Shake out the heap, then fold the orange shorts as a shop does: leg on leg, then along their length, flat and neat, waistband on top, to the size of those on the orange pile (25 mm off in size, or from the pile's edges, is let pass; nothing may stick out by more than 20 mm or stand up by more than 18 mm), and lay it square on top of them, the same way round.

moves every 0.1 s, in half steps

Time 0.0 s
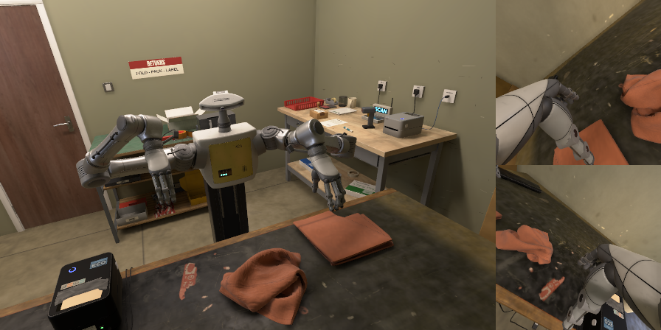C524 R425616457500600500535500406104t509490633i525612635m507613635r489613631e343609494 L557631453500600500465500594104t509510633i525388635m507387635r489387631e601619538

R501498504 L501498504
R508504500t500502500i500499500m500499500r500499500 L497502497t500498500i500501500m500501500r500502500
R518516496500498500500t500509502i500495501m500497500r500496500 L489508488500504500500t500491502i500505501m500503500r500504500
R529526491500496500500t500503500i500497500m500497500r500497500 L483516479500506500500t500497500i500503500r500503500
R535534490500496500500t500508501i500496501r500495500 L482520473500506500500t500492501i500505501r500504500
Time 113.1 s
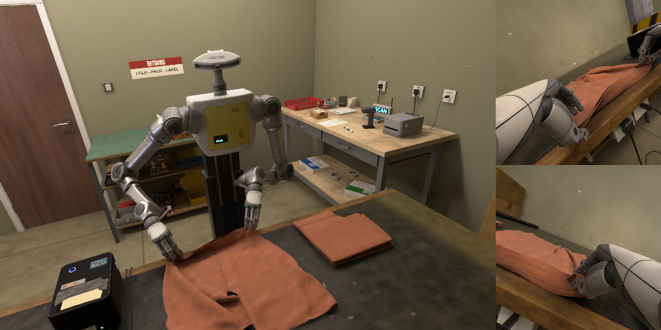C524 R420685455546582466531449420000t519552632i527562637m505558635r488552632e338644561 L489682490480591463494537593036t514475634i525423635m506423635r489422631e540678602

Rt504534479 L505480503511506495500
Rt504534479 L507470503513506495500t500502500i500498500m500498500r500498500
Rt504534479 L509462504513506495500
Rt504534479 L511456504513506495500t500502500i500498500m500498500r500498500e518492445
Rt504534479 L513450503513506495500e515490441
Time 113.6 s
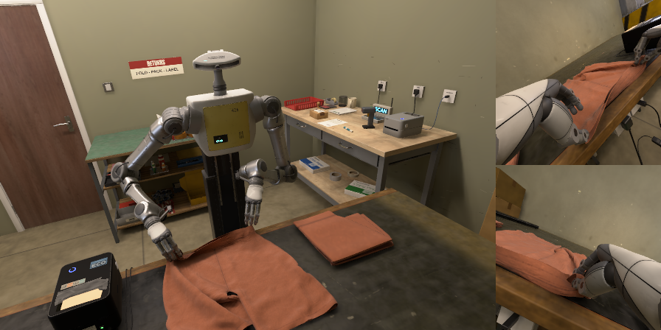C524 R420685455546582466531449420000t519552632i527562637m505558635r488552632e338644561 L490675491482595474500526596040t514477634i525421635m507420635r489420631e544676592

Rt504534479 L513446503513506495500t500502500i500498500m500498500r500498500e510488436
Rt504534479 L514442505513506495500t500502500e505486435
Rt504534479 L512454506509504496500e504488446
Rt504534479 L507474504
Rt504534479 L503492503502500500500
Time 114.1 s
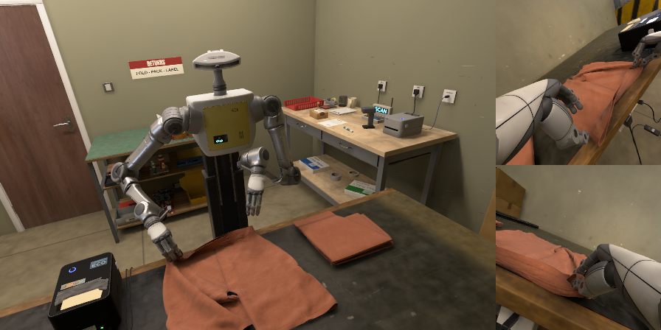C524 R420685455546582466531449420000t519552632i527562637m505558635r488552632e338644561 L493664492485597483505518598045t514479634i525419635m507419635r489418631e546674579

Rt504534479
Rt504534479
Rt504534479 L500500502
Rt504534479
Rt504534479
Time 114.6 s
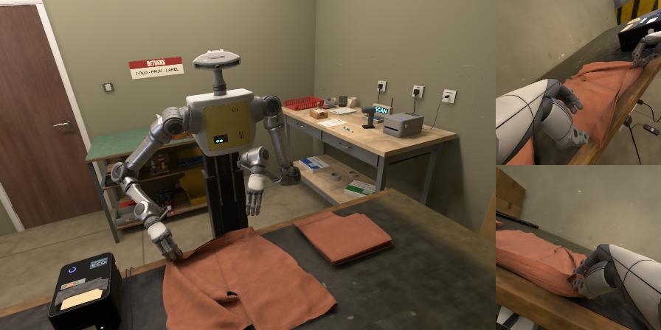C524 R420685455546582466531449420000t519552632i527562637m505558635r488552632e338644561 L493664492485598484505517598045t514480634i525419635m507419635r489418631e546674578

Rt504533479
Rt504533479
Rt504533479
Rt504534479
Rt504534479
Rt504533479
Rt504533479
Rt504533479
Rt504533479
Rt504533479
Rt504534479
Rt504534479
Rt504533479
Rt504533479
Rt504533479
Rt504534479
Rt504534479
Rt504533479
Rt504533479
Rt504533479
Rt504534479
R501496504500498502500t504534479 L504494501
R501496504506496507500t504533479 L510482498502504500500
R501494504511494514500t504533479 L518470496504506499500
R501494504514494515500t504533479e457430432 L522464491504508499500
R501494506516494517500t504533479 L524460490504508499500
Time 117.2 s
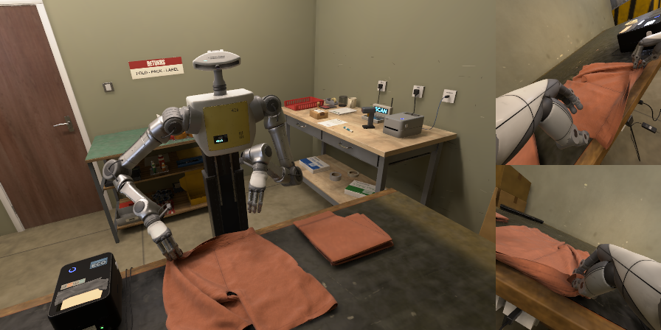C524 R420684455542586471537455418000t519552632i527562637m505558635r488552632e332635553 L495660491485598486508515599045t514480634i525419635m507419635r489418631e548672573

R501494506516494517500t504533479 L526456490506508499500
R501492506514494517500t504533479 L530454487506510499500
R501492506514494515500t504533479 L533458482506510499500
R501494506514494515500t504533479 L536460479506510501500
R501494506514494515500t504533479 L540464478508512500500
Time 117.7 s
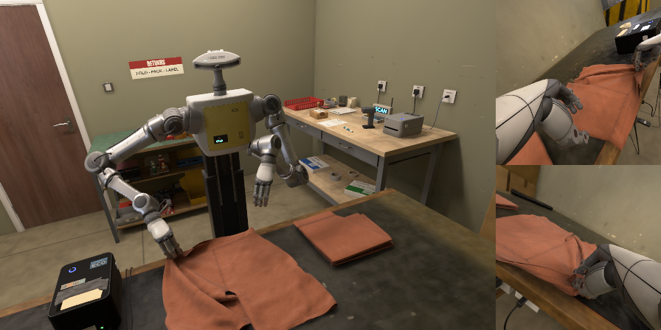C524 R419684457529595486547474416000t519552632i527562637m505558635r488553632e326618536 L504649487485599493517510598045t514480634i525419635m507419635r489418631e554666562

R501494506514494517500t504533479 L542472476508512498500
R503494503516492517500t504533479 L545482473503508497500
R503494503516492515500t504533479 L547492471501504498500
R501494504514494515500t504533479 L550496466499500496500
R501494506514494517500t504533479 L551498463t500501500i500499500
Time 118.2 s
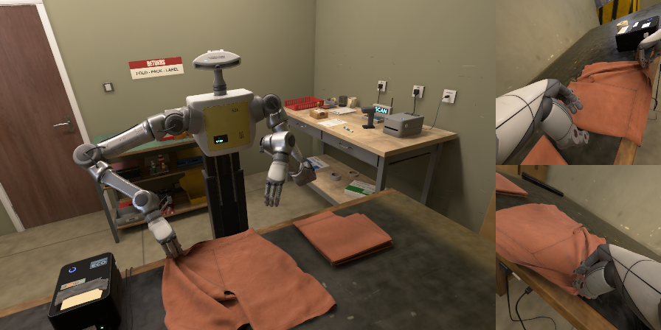C524 R419684458516599500554491416000t519552632i527562637m505558635r488553632e327604521 L515646479487599498523505597045t514480634i525419635m507419635r489418631e561660556

R501496504514494517500t504533479 L553498461497496497500
R503494503511492514500t504533479 L554500459497496497500m500499500r500499500
R501494506507488511500t504533479 L556502456497496495500
R499496506502484508500t504533479 L557502454497496495500
R499496506499482506500t504533479 L559502451497496495500
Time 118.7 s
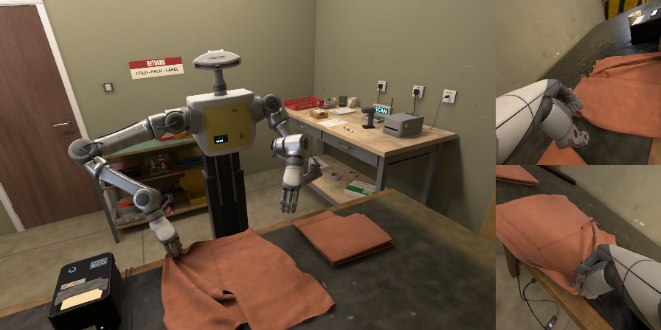C524 R419683459505599509561504421000t519552632i527562638m505558635r488552632e329596513 L529646467490599496521506598046t514480634i525418635m507418635r489417631e568655553

R501496506499482506500t504534479 L558502448t500501500i500499500
R503496505501484504500t504534479 L559504445497498497500
R501498506501484504500t504534479 L559506445497496495500r500499500
R501496506499482506500t504534479 L557506446495496495500
R501496506499482506500t504534479 L555506446
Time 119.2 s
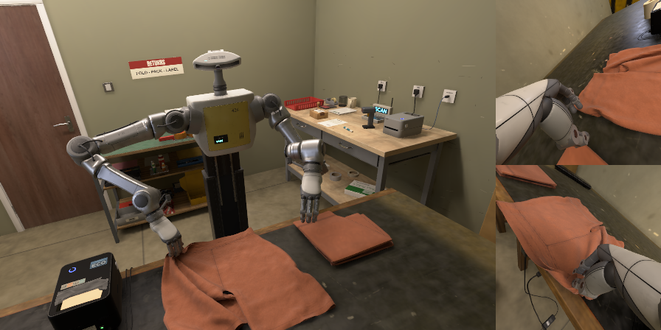C524 R419683459499600509571507430000t519552632i527562638m505558635r488552632e331592510 L542647454494600495519506598048t513481634i525417635m507418635r489417631e573649549

R501496506499482506500t504534479 L554508448497498497500
R501496506499484504500t504534479 L552510449497498497500t500501500m500499500
R503496505499484504500t504534479 L548510450497496497500
R501496506501482506500t504534478 L546510452497496497500
R501496506501482506500t504534479 L543510455497498497500
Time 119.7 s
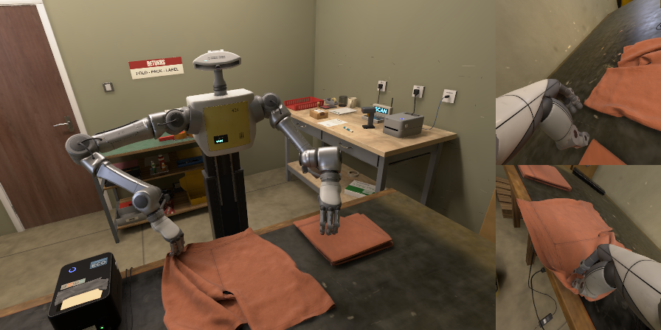C524 R419683460493599508582511443000t519552632i527562638m505558635r488552632e332589507 L557650438496600493517507598049t513482634i525417635m507417635r489416631e575642543

R503496505499482506500t504534479 L540512460497498497500i500499500
R503498505499484504500t504534479 L537510465495498497500
R501498504499486504500t504534478 L529508473
Rt504534478 L515502486
R501496504500496502500t504534479
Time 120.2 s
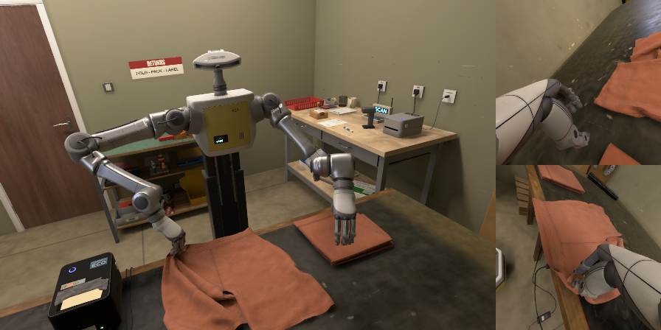C524 R419683460488599507588514454000t519552632i527562638m505558635r488552632e333587504 L565653430498600492516509598049t513482634i525416635m507417635r489416631e575638539

Rt504534479
Rt504534479
Rt504534478
Rt504534478
Rt504534479 L500500500
Rt504534479
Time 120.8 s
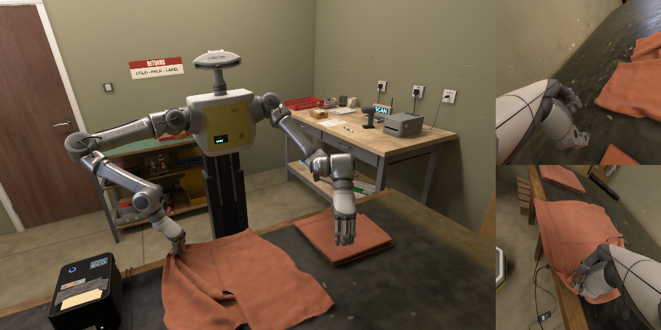C524 R419682461488599507588514455000t519552632i527563638m505558635r488552632e334587504 L564653429498600491516509598049t513482634i525416635m507417635r489416631e575638539

Rt504534479
Rt504534478
Rt504534478
Rt504534479
Rt504534479
Rt504534479
R505498503t504534478 B500499499
R509498504t504534478 B501498498
R514498505500498500500t504534479 B502497496
R519498504t504534479 B502496493
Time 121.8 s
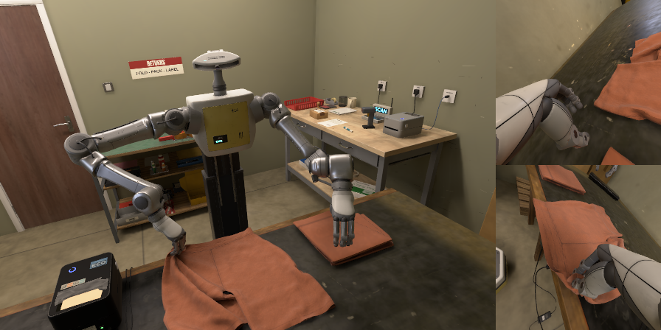C524 R419682461488599507588514455000t519552632i527563638m505558635r488552632e333588504 L563653428498600491517509598049t513482634i525416635m507417635r489416631e574638538

R526498504500496500500t504534478 B502495491
R532498507500496500500t504534478 B503493489
R537498510498494500500t504534478 B504492488
R543498508498494500500t504534479 B504491486
R545498510500494500500t504534479 B505490484
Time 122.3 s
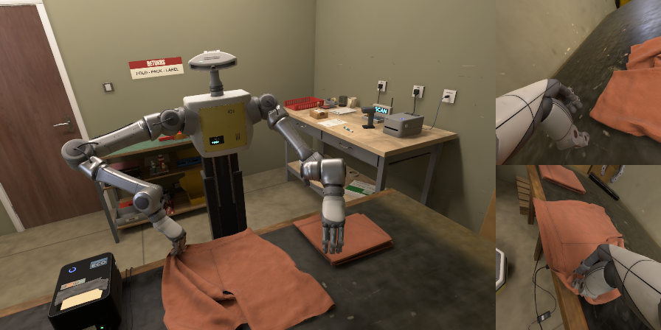C524 R419682460487599506588514454000t519552632i527563638m505558635r488552632e330593502 L552653421498600491521509597049t513482634i525416635m507417635r489416631e569638531

R552498513500492500500t504534478 B505488482
R556498512500492500500t504534478 B506488481
R560498513500492500500t504534478 B506487480
R563498514500492500500t504534479 B506486479
R567498515500490500500t504534479 B506485477
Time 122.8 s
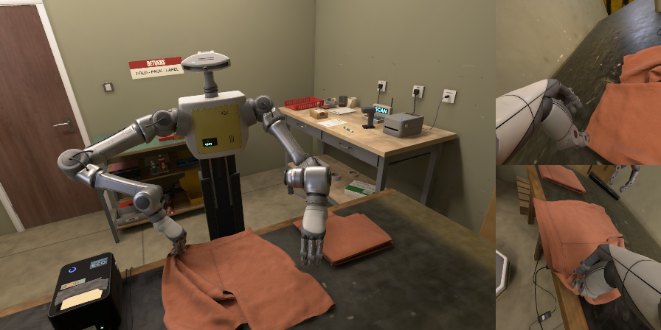C524 R420683461487599507588514455000t519552632i527563638m505558635r488552632e325602499 L534653410497600491528509596049t513482634i525416635m507417635r489416631e559638519

R569498515500490500500t504534478 B507485476
R571498514500490498500t504534478 B507485476
R573498514500490498500t504534478 B507484476
R573498514500490500500t504534478 B507484475
R573496516500490500500t504534478 B507484474
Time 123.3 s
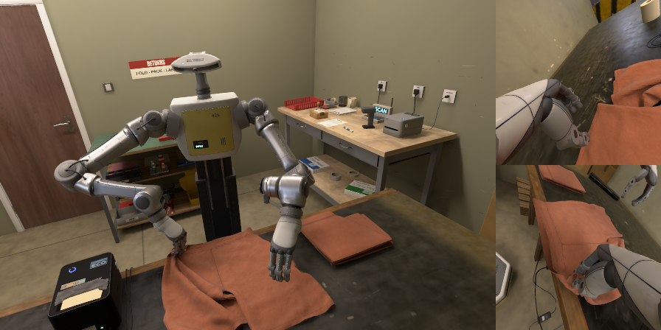C524 R420683461488599507588514455000t519552632i527562638m505558635r488552632e321612496 L513653399496600492535509593049t513482634i525416635m507417635r489416631e545638505

R573498516500490500500t504534478 B507484474
R575498515500488500500t504534478 B508483475
R573498516498488500500t504534479e556526458 B508484475
R571498514498490500500t504534479e554524461 B507484476
R569498515500492500500t504534479e553522463 B506485476
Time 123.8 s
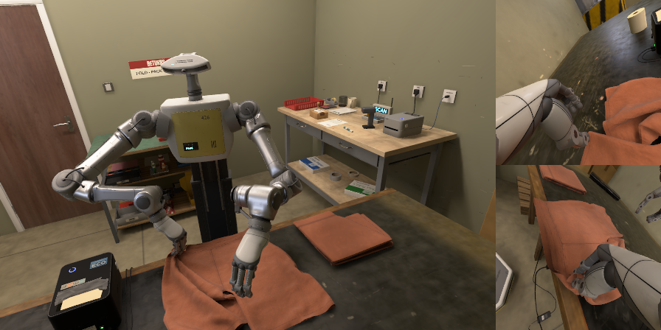C524 R420683460487599506588514455000t519552632i527563638m505558635r488552632e319620492 L486653388496600492544509589049t513482634i525416635m507417635r489416631e530638491

R567496515500492498500t504534478 B506485477
R561498515500490500500t504534478 B506486478
R560498513500490500500t504534478 B506487480
R556498510500492500500t504534479 B506488481
R552500511500494500500t504534479 B506488482
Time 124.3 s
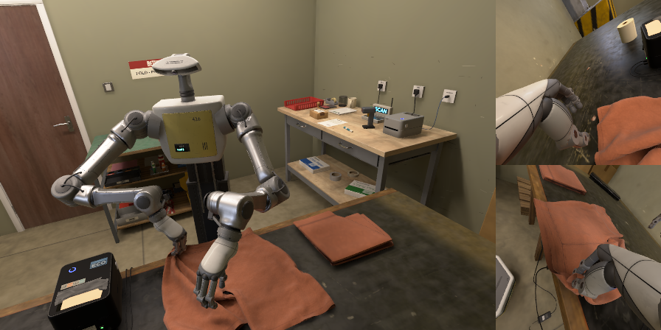C524 R420683461487599507588514455000t519552632i527562638m505558635r488552632e318625489 L467653382495600492550509586049t513482634i525416635m507417635r489416631e516638481

R547498510500494500500t504534478 B505489483
R543498508500494498500t504534478 B504491485
R537498510500494498500t504534479 B504492487
R533498509t504534479 B503493489
R526498506498496500500t504534478 B503494491
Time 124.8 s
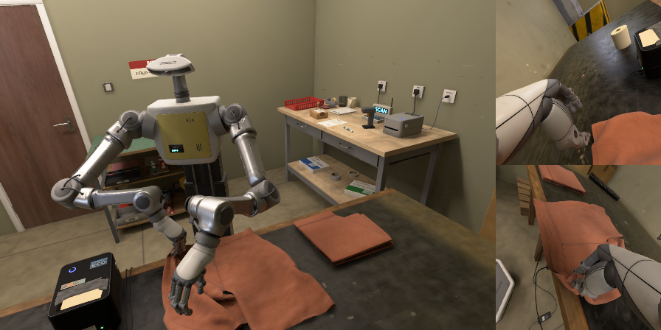C524 R419683461488599507588514455000t519552632i527563638m505558635r488552632e317628488 L452653378495600493555509583049t513482634i525416635m507417635r489416631e507638475

R520498506t504534478 B502495493
R515496505500498500500t504534479 B502497495
R509498502t504534479
Rt504534479
Rt504534478
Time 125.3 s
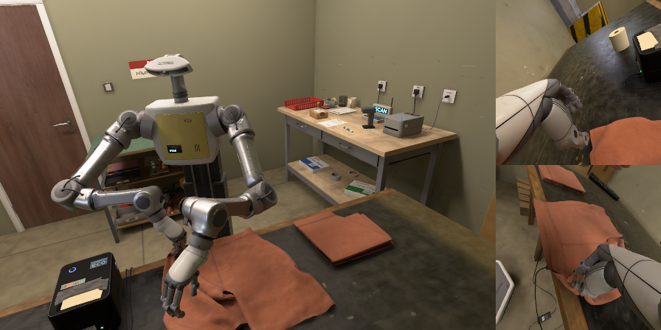C524 R420682460488599507588514455000t519552632i527563638m505558635r488552632e317629488 L448653377495600493556509583049t513482634i525416635m507417635r489416631e504638473

Rt504534478
Rt504534478
Rt504534479
Rt504534479
Rt504534478
Rt504534478
Rt504534478
Rt504534479
Rt504534479
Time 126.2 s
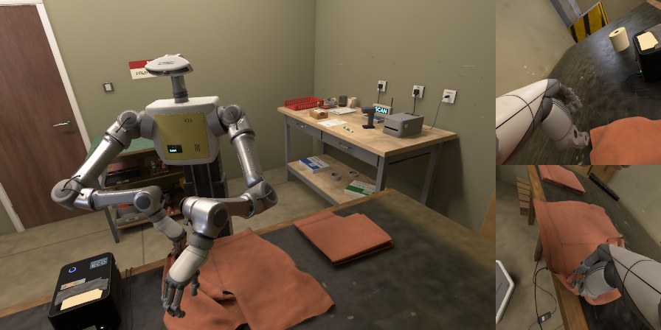C524 R420682461488599507588514455000t519552632i527563638m505558635r488552632e318629488 L448653377495600493556509583049t513482634i525416635m507417635r489416631e504638473

Rt504534478 L500510498500502500500
Rt504534478 L498526490501504498500m500499500r500499500
Rt504534478 L496540484503506497500
Rt504534479 L496544482503508497500
Rt504534479 L496548482503508497500
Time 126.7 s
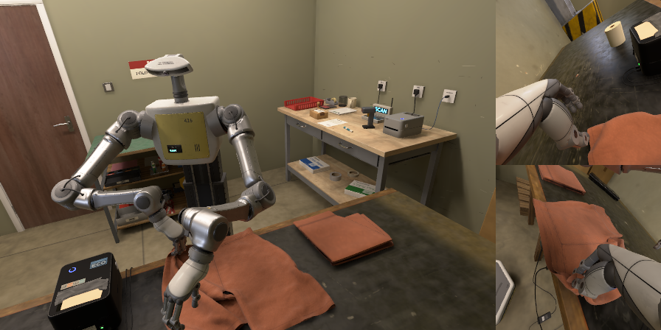C524 R420683460488599507588514455000t519552632i527562638m505558635r488552632e318629488 L448661374496600495559506580050t513482634i525416635m507416635r489416631e502637472

Rt504534478 L495550481501510498500t500501500
Rt504534478 L497552480501510496500
Rt504534478 L498554484503510495500
Rt504534479 L497550488503510495500
Rt504534479 L496548493503510497500
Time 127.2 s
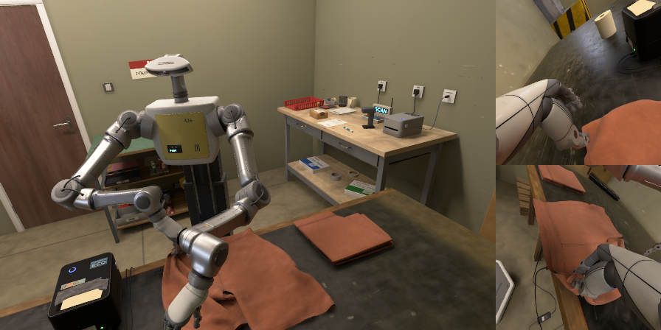C524 R420682460488599507588514455000t519552632i527562638m505558635r488552632e318629488 L447675369499600499566502575050t513483634i525416635m507416635r489416631e497635469

Rt504534478 L499544496501508498500
Rt504534478 L500538498
Rt504534478 L500534500500500500500
Rt504534479 L500530502
Rt504534479 L500524502
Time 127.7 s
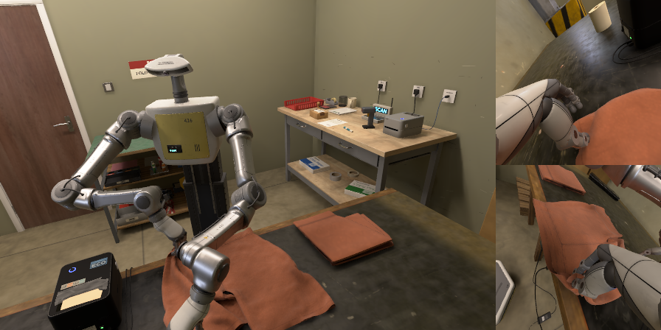C524 R420682461488599507588514455000t519552632i527562638m505558635r488552632e318629488 L447685368500600500569500573050t513483634i525416635m507416635r489416631e493635468

Rt504534478 L500520502
Rt504534478 L500516502
Rt504534478 L499512502
Rt504534479
Rt504534479
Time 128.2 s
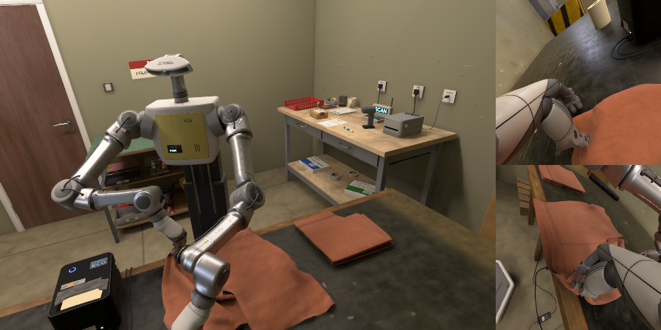C524 R420682461488599507588514455000t519552632i527563638m505558635r488552632e318629488 L447689368500600500569500573051t513483634i525416635m507416635r489416631e492635469

Rt504534478 L501498504
R500498502t504534478
Rt504534478 Lt500499500m500501500r500501500
Rt504534478 Lt500497500i500501500r500503500
Rt504534479 L500500502t501490499i500505500m500503500r500505500
Rt504534479 Lt500498500i500502500m500502500r500502500
Rt504534478 L499500502t500494500i500503500m500502500r500502500
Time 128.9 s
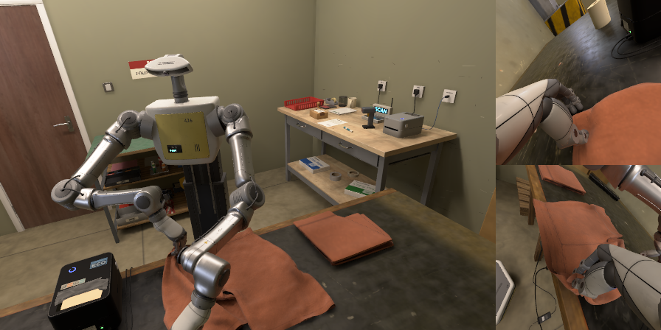C524 R420682461488599507588514455000t519552632i527562638m505558635r488552632e318629488 L447690368500600500569500573043t514478634i525419635m507418635r489419631e492635469

Rt504534478 Lt500502500i500500501r500499500
Rt504534478 Lt500502500m500501500
Rt504534479 Lt500499500i500502500m500502500r500502500
Rt504534479 Lt500496500i500503499m500501500r500505500
Rt504534478 Lt500501500r500501500
Rt504534478 Lt500498500i500502500m500503500r500502500
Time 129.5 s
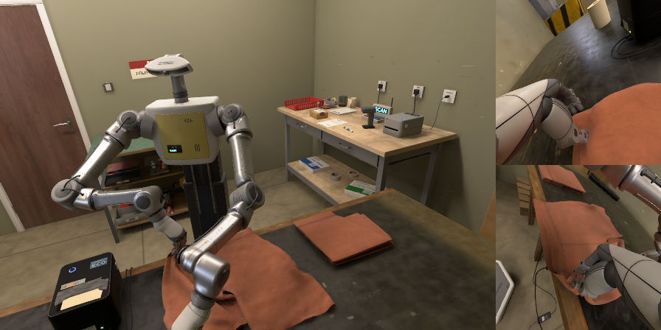C524 R420682461488599507588514455000t519552632i527562638m505558635r488552632e318629488 L447690368500600500569500573040t514477634i525422635m507420635r489422631e492635469

Rt504534478 Lt501489498i499505499m500503499r500504500
Rt504534479 Lt500501500i500499500m500501500r500501500
Rt504534479 Lt500499500i500500501m500501500
Rt504534478 Lt500489498i500506499m500504499r500502500
Rt504534478 L501498504t499503501i500499500m500500501r500499500
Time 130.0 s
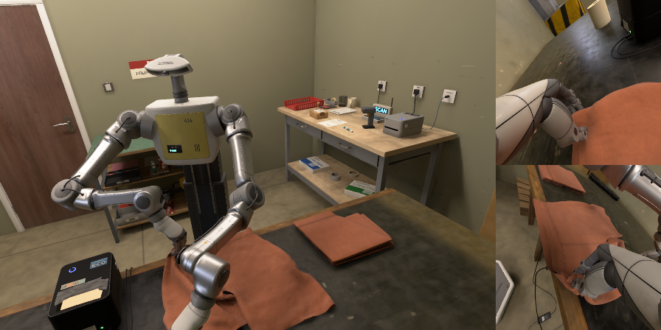C524 R420682461488599507588514455000t519552632i527562638m505558635r488552632e318629488 L447690368500600500569500573027t515469633i525428635m506425634r489425631e492635469

Rt504534478 Lt499503501i500498500m500500501r500499500
Rt504534479 Lt499504501i500499501m500501501r500501500
Rt504534479 Lt500495499i500503500m500502499r500505500
Rt504534478 Lt500501500i501500500m500501499r500501500
Rt504534478 Li501500500m500501500
Rt504534478 Lt500500501i500502500m500502500r500501500
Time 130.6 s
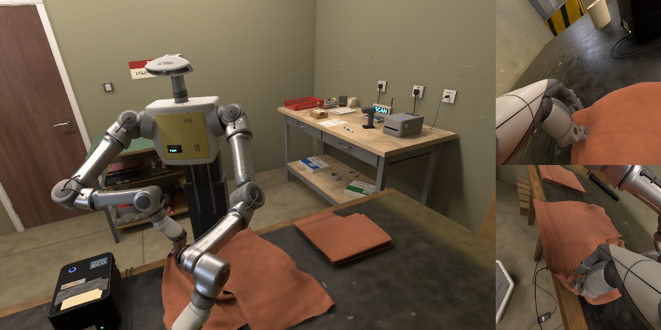C524 R420682461488599507588514455000t519552632i527562638m505558635r488552632e318629488 L447690368500600500569500573030t515471633i525425635m506425635r489425631e492635469

Rt504534479 Lt500495499i499504499m500501500r500505500
Rt504534479 Lt500502500i499500500r500501500
Rt504534478 Lt499500500i500499500r500501500
Rt504534478 Lt500491498i500505499m500503499r500503500
Rt504534478 Lt502479494i499512497m500506498
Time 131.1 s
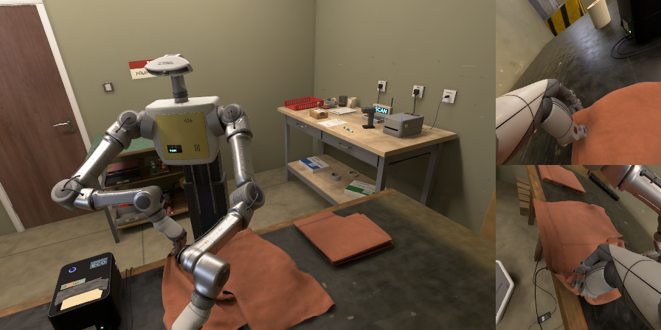C524 R420682461488599507588514455000t519552632i527562638m505558635r488552632e318629488 L447690368500600500569500573020t516466633i525430634m506428634r489430631e492635469

Rt504534479 Lt503471489i498516495m500508497
Rt504534479 Lt501481493i499510497m500506499r500502500
Rt504534478 Lt499492498r500503500
Rt504534478 Lt499494498i500506499r500503500
Rt504534478 Lt500491497i499509498m500504500r500504500
